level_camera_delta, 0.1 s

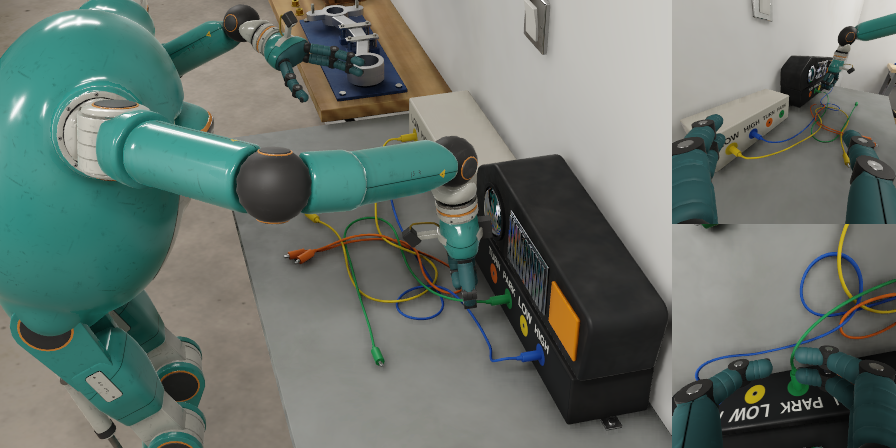R 158 1031 1346, 12 99 -1, -3 1 100, 21, tips 0 -20 129, 12 18 130, -12 19 131. L -47 920 1859, 72 22 -66, -68 2 -73, 126, tips 0 75 145, 12 -74 147, -12 -74 147. Base. Camera 1097, -2 55 83, 100 4 0

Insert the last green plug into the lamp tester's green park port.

R484497493500519500502t500499500i500502500m500501500 L501500500 B500500500
